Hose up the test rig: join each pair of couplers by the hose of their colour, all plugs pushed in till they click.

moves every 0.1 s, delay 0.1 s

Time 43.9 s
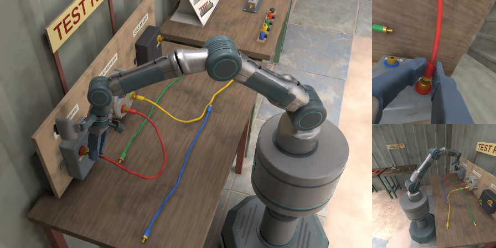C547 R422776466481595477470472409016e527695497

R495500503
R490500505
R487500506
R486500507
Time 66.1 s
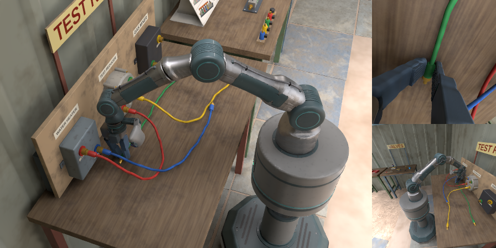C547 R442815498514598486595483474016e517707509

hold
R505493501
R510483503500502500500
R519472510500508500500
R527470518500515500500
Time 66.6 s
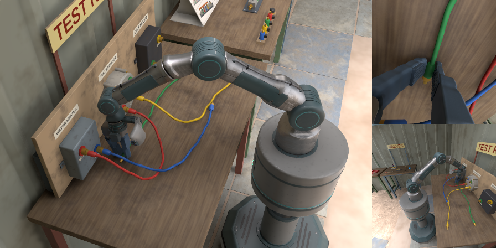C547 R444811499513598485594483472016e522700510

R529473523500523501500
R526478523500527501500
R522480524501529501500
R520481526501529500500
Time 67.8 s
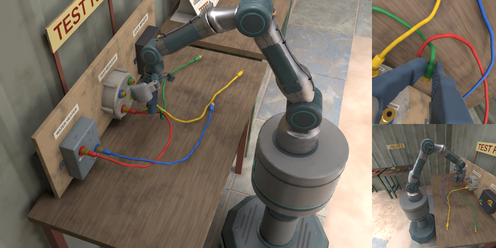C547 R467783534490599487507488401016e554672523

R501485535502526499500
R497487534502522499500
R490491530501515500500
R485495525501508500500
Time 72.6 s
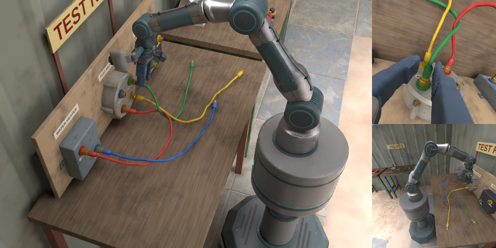C547 R458772557487599493467489406029e552675531

R535507546499519502500
R534514550500525502500
R531518550501528502500
R530519550501529502500
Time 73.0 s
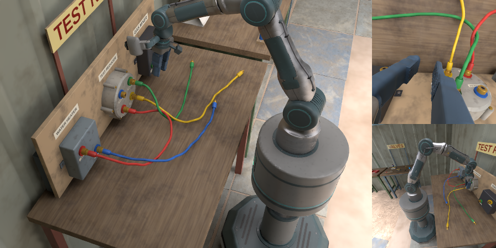C547 R472775577482598497442487420029e560672537

R529521551501529502500
R528522551502529502500
R527523551503529502500
R527523550503529502500
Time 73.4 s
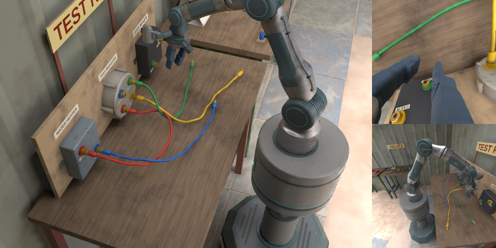C547 R484783599480598506414485451029e562673544

R527524550503529502500
R527525549503528502500
R526526548503527502500
R522525543503522501500
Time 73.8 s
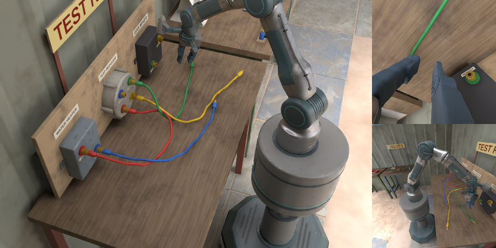C547 R495794620481597516402483489029e562678554

R518523535502514500500
R513519525502507500500
R509515515
R504509507
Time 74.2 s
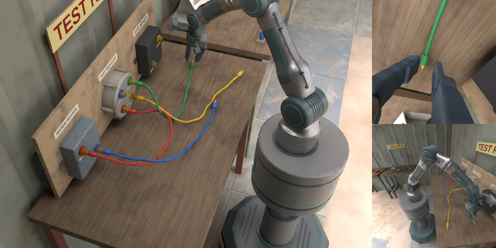C547 R502803634484596521402482507029e561683562

hold
R500501499
hold
hold
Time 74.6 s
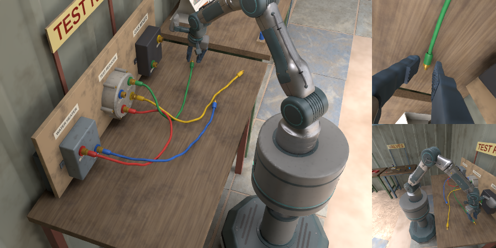C547 R503804635484596522402482507029e561684563

hold
hold
R500500498
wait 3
R500507499
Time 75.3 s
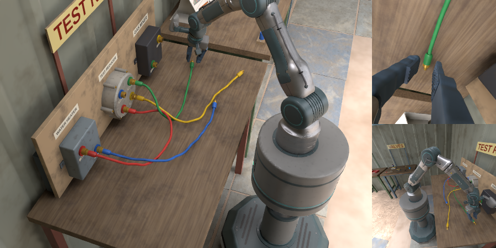C547 R503804635484596522402482507029e561684562

R499514500500499500500
R498518501
R499517501
R500515500500500499500
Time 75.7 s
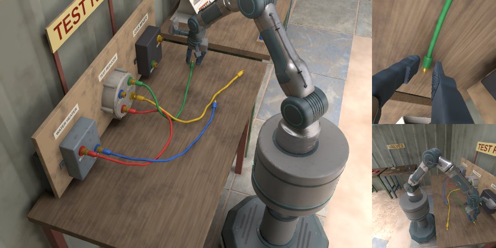C547 R502810636484596522402482506029e559687565

R500513500
R499510500
R500506500
hold
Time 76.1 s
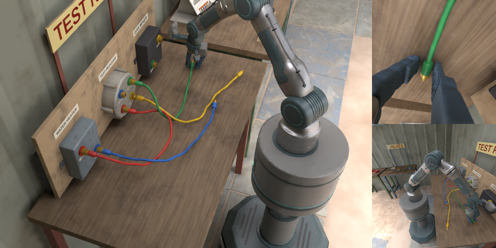C547 R502814636485597521402483506029e557689567

hold
hold
R500503499501500501471
hold
hold
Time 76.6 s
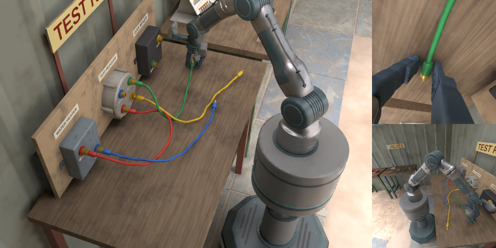C547 R502814636485596522402483506029e557689567

hold
hold
hold
hold
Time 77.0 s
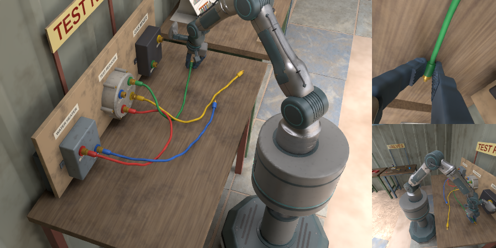C547 R502815636484596522402483506016e557689567

hold
R504492496
R509482492500498500500
R518470484500490499500
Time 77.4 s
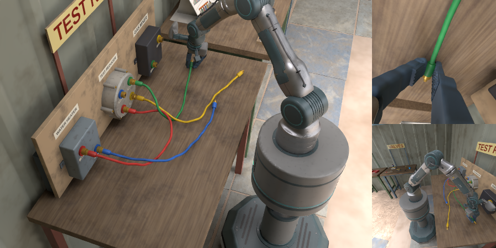C547 R503811635484596522402483505015e559686565

R524466475500481499500
R523468469500475499500
R518473465499471498500
R509477462499469497500
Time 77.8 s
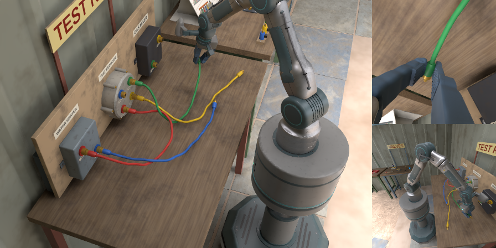C547 R512798623479596517405484472015e570675554

R499480459499469498500
R485485461500469498500
R473490467500469498500
R463497475500468498500
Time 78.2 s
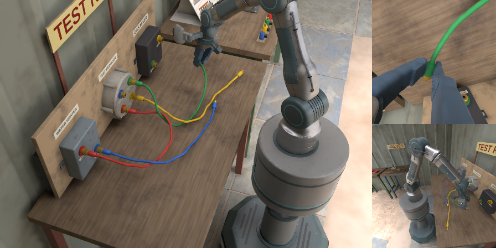C547 R507791608477597507427488433015e572670547

R458502483500469499500
R457506491500471500500
R460508497501475500500
R464509502501482500500
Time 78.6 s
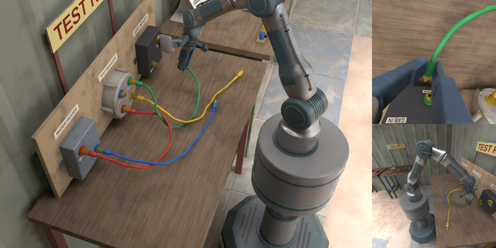C547 R489793604478598498460490409015e561677551

R467508504500489501500
R475507505500495501500
R484505504
R493502501
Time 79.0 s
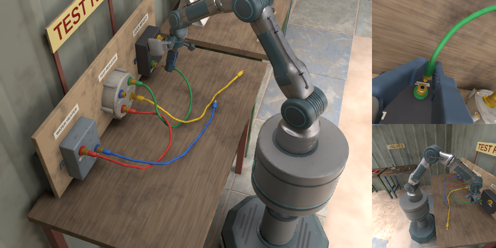C547 R478796606478598496470489405015e554683554

hold
hold
hold
hold
R498500500500500499500
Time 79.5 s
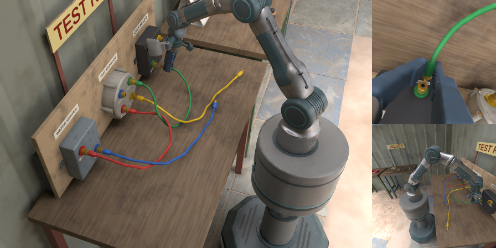C547 R478796606478597496470490405015e553683555

R496499502
R494499502500500499500
R494500502
R494500501
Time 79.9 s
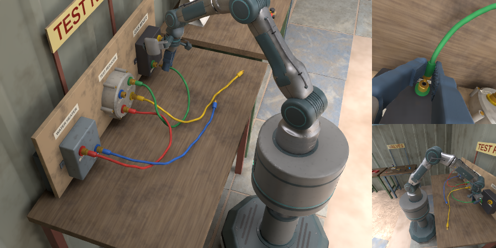C547 R475796607479598496470490405015e551685555

R494500501
R494500501
R495500501
R497500501
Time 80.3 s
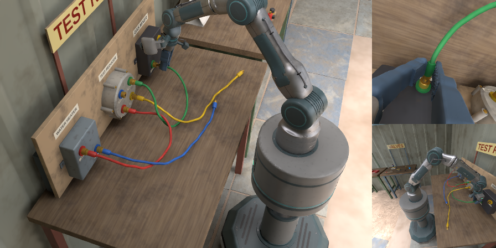C547 R473796608479598496470490405015e550687556

hold
hold
R494499502
R490499503
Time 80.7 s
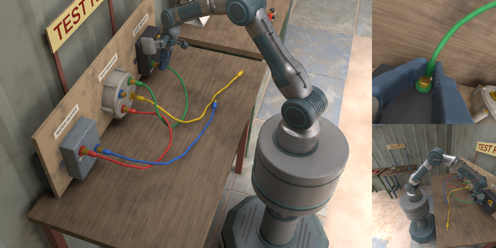C547 R472796608480598496470489405015e549688557

R487499505
R485499505
R484499506
hold
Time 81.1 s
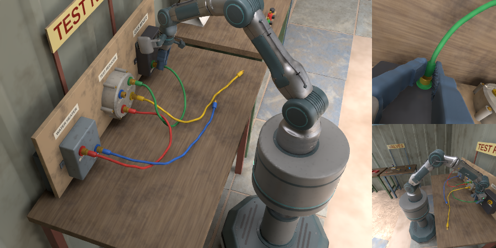C547 R470796609481598495469489405015e547690558

R493499503
R500500501
R502500499
R503499499
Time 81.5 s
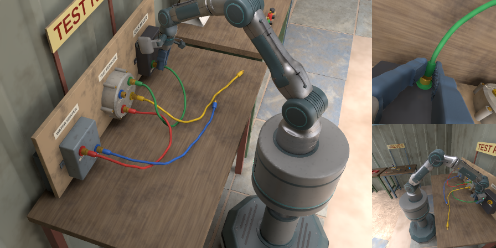C547 R470796609479598496470490405015e548689557

R503499498
hold
hold
R502499498
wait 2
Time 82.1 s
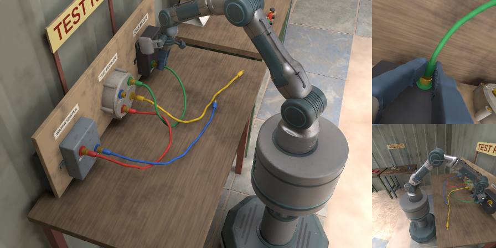C547 R470796609479598496470490405015e549688557

hold
R502499499500500500513
hold
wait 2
R501500499
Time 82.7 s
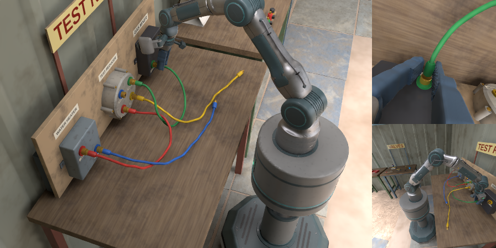C547 R470796609479598496470490405028e549688557

hold
R503498498
R509491495
R519484493500502500500
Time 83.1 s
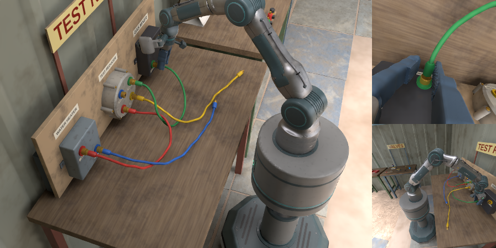C547 R472794608479598496470490405028e550686556

R535481494500507499500
R545484497499514499500
R545492501499522499500
R541499504499527498500
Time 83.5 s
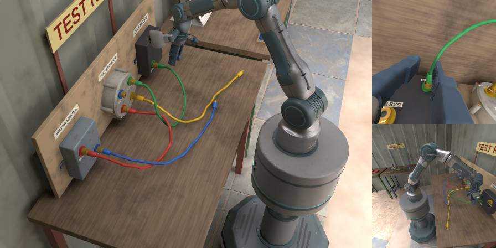C547 R488788608479598499452489413028e561677551

R538503505498528498500
R538504505498529498500
R538505505498529498500
R538505505499529498500
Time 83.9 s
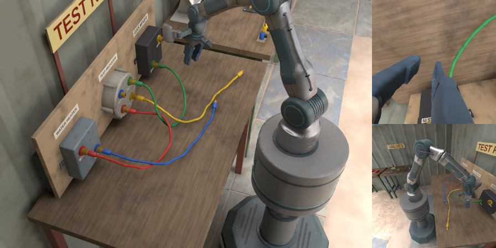C547 R504789610482598504420488441028e569672549

R537506505499529499500
R537507505498529499500
R538507505498528499500
R538508505498528499500
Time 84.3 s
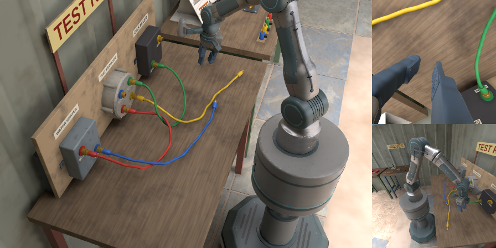C547 R520792613486599508403488480028e575670548

R537509505498529499500
R536509505498529500500
R536510505499529500500
R537510504499529500500
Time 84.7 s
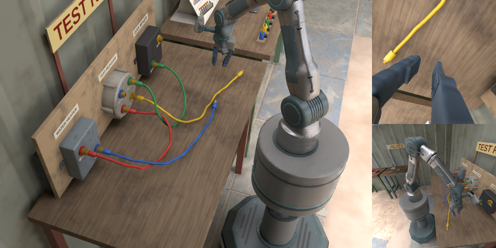C547 R535795616490599510403488523028e580669548

R536511505499528500500
R535512505499524500500
R534515504499518500500
R530515504499512500500
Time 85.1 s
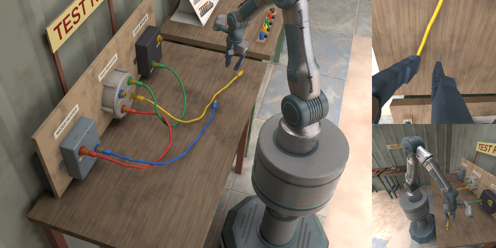C547 R550800618493599511418488555028e584669551

R521513502500506500500
R512510501
hold
R502502499500500499500
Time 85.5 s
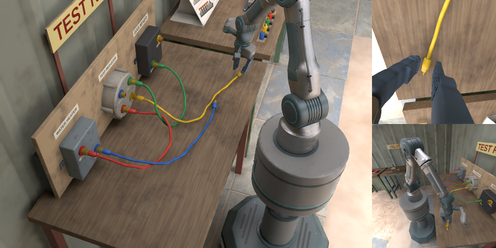C547 R556805619493599511421488560028e585670554

R500500499
hold
R501503500
R502509502500501500500
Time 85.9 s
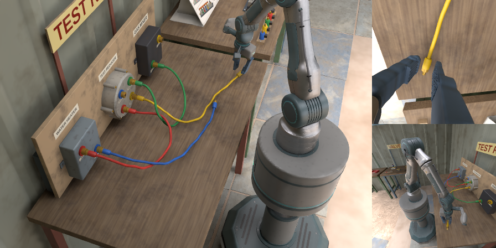C547 R556805619494599511421488560028e585670554

R502515503500502500500
R501518503501502500500
R501517502501502500500
R501515500
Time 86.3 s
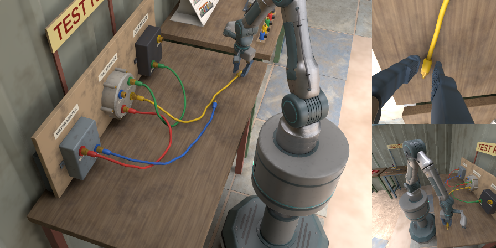C547 R557812621494599512423488562028e583673559

R500512500
R500509499
R500505499
R501503499
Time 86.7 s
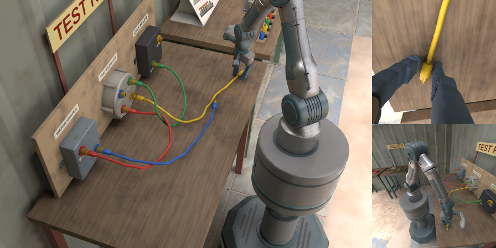C547 R556815621494599512423488562028e582674561

hold
hold
R501503499500500500471
hold
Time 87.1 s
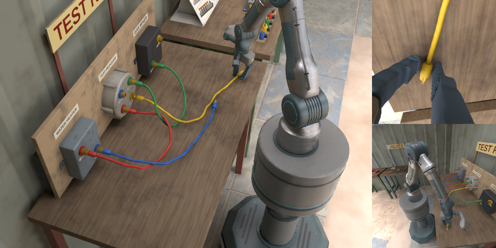C547 R556815621494599512423488562028e582675562

hold
hold
hold
hold
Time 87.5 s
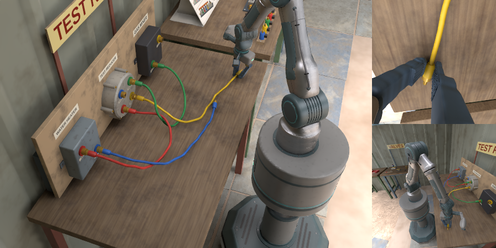C547 R556815621494599512423488562016e582675562

hold
hold
R498493499
R493483499500499500500
R481473499500492500500
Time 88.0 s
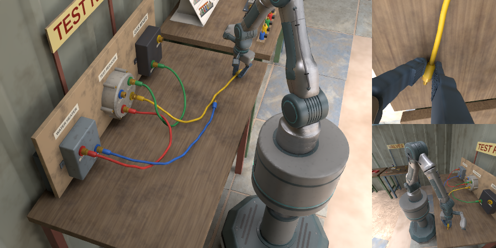C547 R555812621494599512422488562016e583673559

R470471500500483500500
R466474500500476500500
R468480500500472500500
R469483500500471501500
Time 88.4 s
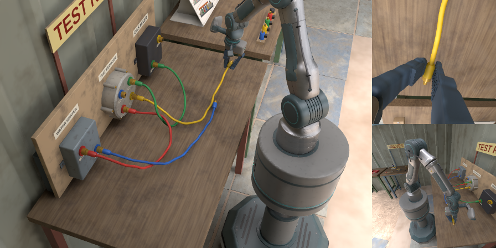C547 R542801621492599509407489534016e580671555

R470485499500470501500
R470485499500470500500
R469485499500471500500
R469485499499471500500
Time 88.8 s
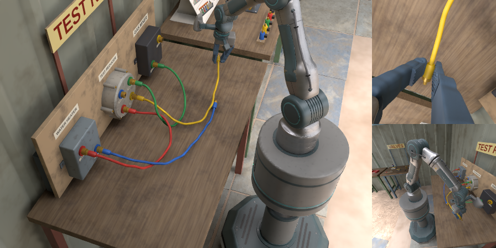C547 R529794622489599505401489491016e576672554

R469486500500470501500
R470485500500470501500
R470486499500471500500
R470486499500471500500
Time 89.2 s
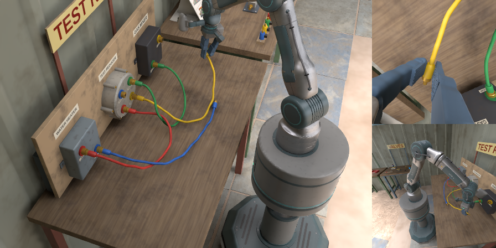C547 R515788622488599499414489450016e571675556

R470486500500470500500
R470486500500470501500
R470486500500471501500
R470486500500473500500
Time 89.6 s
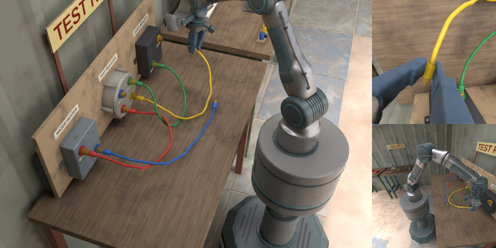C547 R502782622489599494444489418016e565679558

R470487501500477500500
R470489502500484500500
R471491503500491500500
R477495503
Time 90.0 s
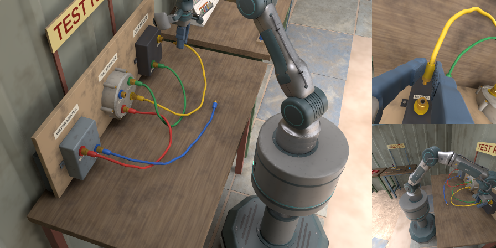C547 R489777624492599492466489406016e557685561

R485498503500499501500
R493499501
hold
hold
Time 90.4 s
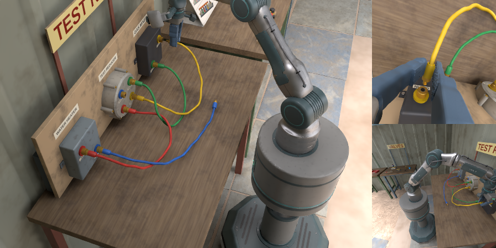C547 R485776625491599491467489406016e554688563

R501500499
hold
hold
R498501500
R496501501501500499500
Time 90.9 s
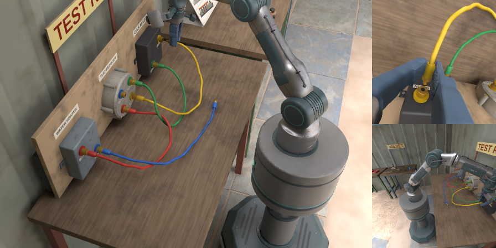C547 R485776625491599492467489406016e554688563

R494501501
R493500501
R494500502
R495500502
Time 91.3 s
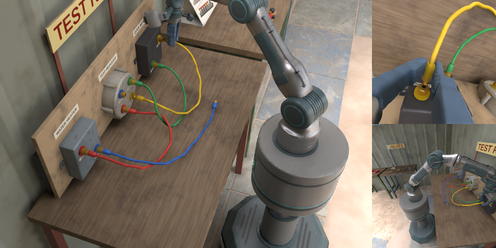C547 R482777626492599492467490406016e552691564

R495500501
R495500500
R496500500
hold
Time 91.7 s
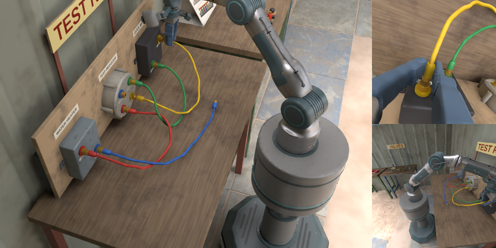C547 R480777626492599492467490406016e550693565

hold
R493500502
R489500504
R485500505
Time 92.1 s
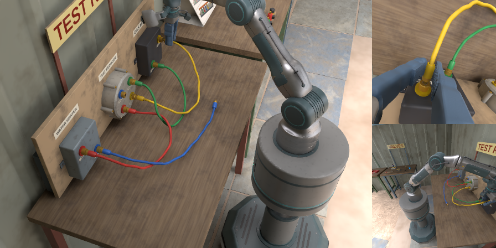C547 R479777627493599492467490406016e549695566

R484500506
R482500506
R483501506502499503500
R493501503
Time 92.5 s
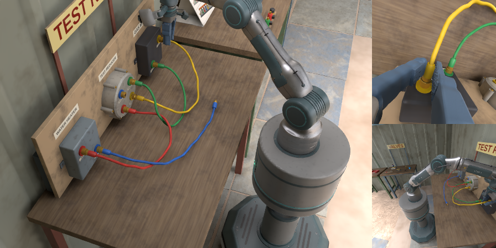C547 R478776627494599491467489406016e547698567

R499501501
R501501499
R502501499
R502500498
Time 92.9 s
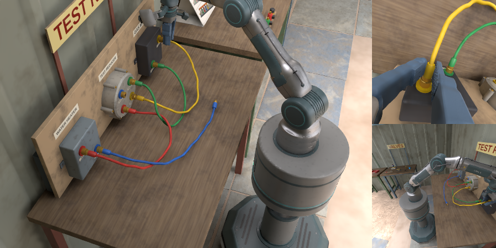C547 R478777627492599492468490406016e549695566

hold
hold
hold
R502500498500500501513
hold
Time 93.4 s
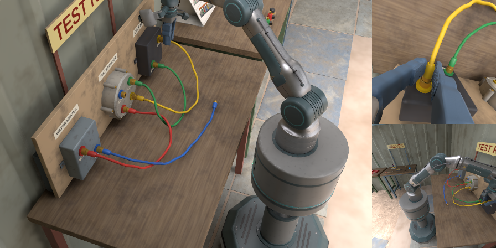C547 R478777627492599492468490406016e549694566

hold
hold
hold
R501501500
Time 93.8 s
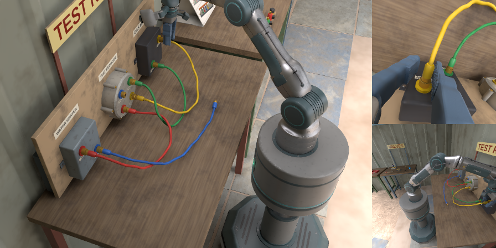C547 R478777627491599492468489406029e549694565

R502499499
R506493496
R512485491501501500500
R524480481501504500500
R535481471500509500500
